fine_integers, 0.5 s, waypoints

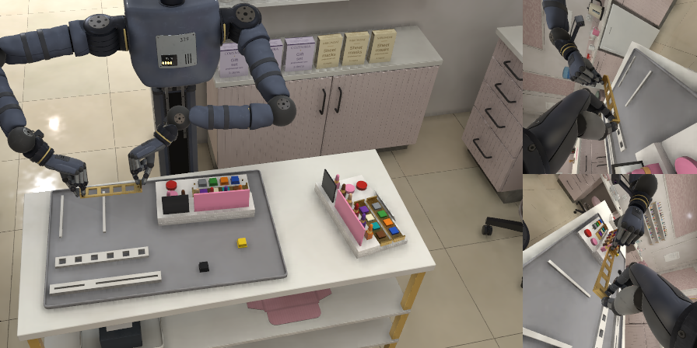R 463 -338 134, 38 13 -91, 4 99 16, 0, tips 15 38 125, 16 53 126, 7 45 63, -10 42 56, -22 42 51. L 447 -161 133, 52 -15 -84, 4 99 -15, 0, tips 15 -40 125, 16 -55 126, 7 -45 63, -10 -43 56, -22 -42 51. Base. Camera 1764 -155 1468, -68 19 -71, 22 97 5
46328,-33821,13410,935,27436,2104,0,1513,3804,12480,1634,5284,12594,662,4458,6299,-998,4238,5597,-2178,4186,5068,44657,-16102,13328,-84,25821,-2123,0,1492,-3987,12486,1606,-5550,12564,671,-4534,6308,-1010,-4315,5644,-2188,-4157,5123,0,0,0

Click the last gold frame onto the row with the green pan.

45457,-30104,14136,987,27437,2105,0,1688,5105,12065,1839,4019,12133,663,4459,6287,-1010,4260,5573,-2126,4144,5151,44036,-12381,14097,28,25829,-2147,0,1545,-4619,12262,1676,-4976,12347,671,-4422,6568,-1010,-4216,5796,-2090,-4106,5275,0,1,2
